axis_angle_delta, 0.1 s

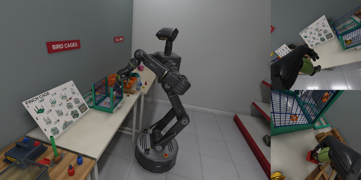R 492 -142 40, -3 -1 -100, 95 31 -3, 0, tips 15 39 124, 17 52 125, 6 44 63, -10 41 57, -22 41 51. L 374 409 355, -1 1 -100, -100 0 1, 23, tips 15 -28 124, 23 -65 126, 6 -66 125, -10 -40 66, -21 -38 59. Base. Camera 285 1256 691, 1 -91 -41, -100 -3 5

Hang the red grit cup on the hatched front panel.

right position: -0.1 0.2 0.0; rotation: -0.01 0.01 1.00 9.5; thumb: 0.2 0.9 -0.3; index: 0.1 -1.0 -0.4; middle: 0.0 0.0 0.0; ring: 0.0 0.2 -0.1; little: 0.0 0.0 0.0
left position: 0.0 0.0 0.0; rotation: 0.46 -0.88 0.14 0.1; thumb: 0.0 0.0 0.0; middle: 0.0 -0.1 0.0; ring: 0.0 0.0 0.0; little: 0.0 0.0 0.0
base: 0.0 0.0 0.0
